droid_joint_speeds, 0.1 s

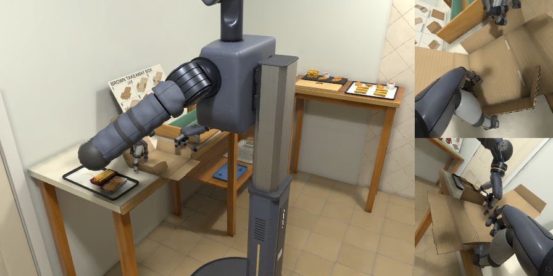R joints -3 56 -53 128 2 -18 30, 318 -83 897, 26 33 -91, 55 72 42, 25, tips 16 19 107, 16 74 108, 6 43 74, -10 41 66, -22 39 59. L joints 46 40 -76 106 60 -56 -11, 424 76 882, -3 14 -99, -29 95 14, 58, tips 15 3 124, 15 -97 125, 6 -44 74, -10 -40 66, -21 -39 59. Torso joints 808. Base. Camera -468 1006 1591, 47 -77 -43, -86 -51 -2

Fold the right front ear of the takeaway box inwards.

[0.23, -0.31, -0.17, -0.09, 0.06, -0.25, -0.12, 0.74, 0.000, 0.000, 0.000, 0.000, 0.000, 0.000, 0.000, 0.000, 0.000, 0.000, 0.000, 0.000, 0.000, 0.000, 0.000, 0.00, 0.00, 0.00, 0.01, -0.01, 0.00, 0.01, 0.55, 0.000, 0.000, 0.000, 0.000, 0.000, 0.000, 0.000, 0.000, 0.000, 0.000, 0.000, 0.000, 0.000, 0.000, 0.000, 0.000, 0.000, 0.000, 0.00]
